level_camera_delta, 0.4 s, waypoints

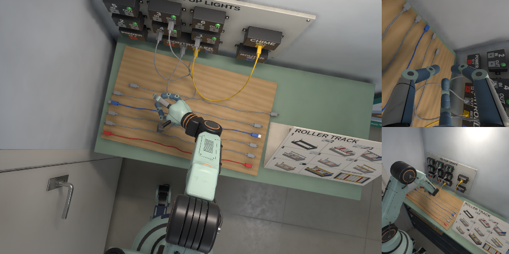R -92 1008 179, -67 52 54, 29 -48 82, 26, tips 0 -21 146, 18 11 146, -18 11 146. Base. Camera 2015, 2 100 8, 100 -2 0

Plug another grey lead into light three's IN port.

R414585564493456500501t500500499i501500500m499501500
